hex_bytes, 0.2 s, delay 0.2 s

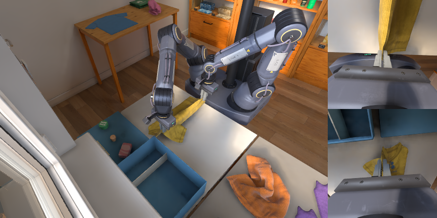R -46 735 568, -6 99 8, -69 -10 72, 4. L 171 733 770, -6 100 7, -69 -9 72, 4. Base. Camera 814, -4 72 69, 100 6 0

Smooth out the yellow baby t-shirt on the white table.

7FE89377F7A37FF802FB77FE89577B7A87FF801FAA800800800
